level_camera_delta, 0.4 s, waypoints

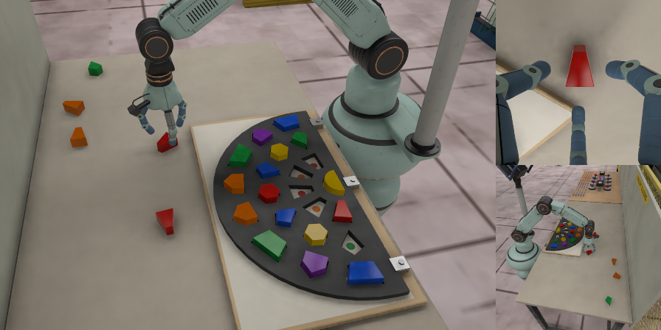R -189 691 857, 1 100 0, -41 0 91, 69, tips 0 -43 146, 37 21 147, -37 21 147. Base. Camera 742, 2 69 73, 100 -2 0

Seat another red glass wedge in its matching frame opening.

R498503500500500501498t500502500i498499500m502499500 B500500500
